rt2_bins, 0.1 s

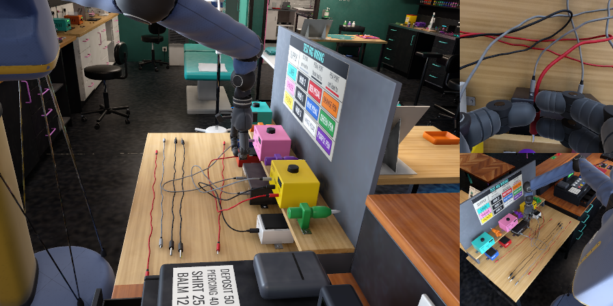R 725 -449 970, 3 0 -100, 18 98 1, 0, tips 0 -12 159, 15 8 161, -15 11 161. Base. Camera 302 -1469 1501, 32 85 -43, 94 -33 5

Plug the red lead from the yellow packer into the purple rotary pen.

0 136 126 124 129 128 128 255 128 128 128 128 128 128 128 128 128 128 128 128
